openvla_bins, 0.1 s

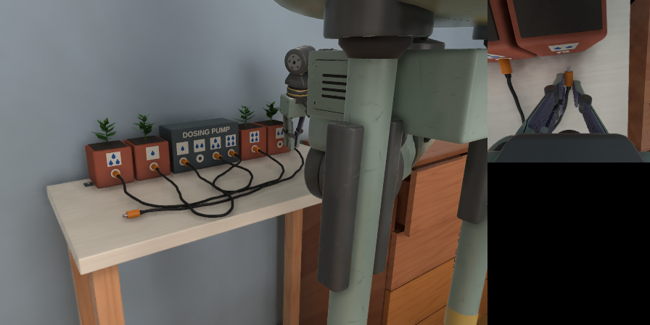R 147 -62 1128, -3 86 51, 90 -21 39, 13. Base. Camera 315, -1 -96 -28

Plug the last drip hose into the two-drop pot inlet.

127 129 130 121 122 126 0 128 128 128
